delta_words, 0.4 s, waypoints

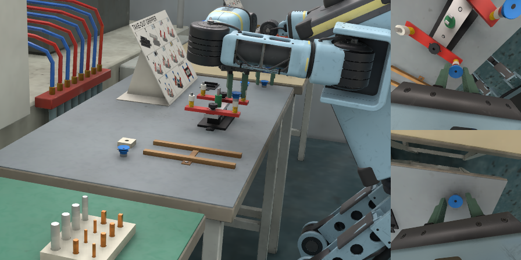R 307 559 2259, 0 100 0, 100 0 8, 46. L 149 460 1695, 0 100 0, 99 0 15, 30. Base. Camera 581, 2 32 95, 100 -6 0

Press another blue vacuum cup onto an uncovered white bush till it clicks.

R right 0 tipaway 0 close 30 L down 1 tipaway 0 open 16 B500500500
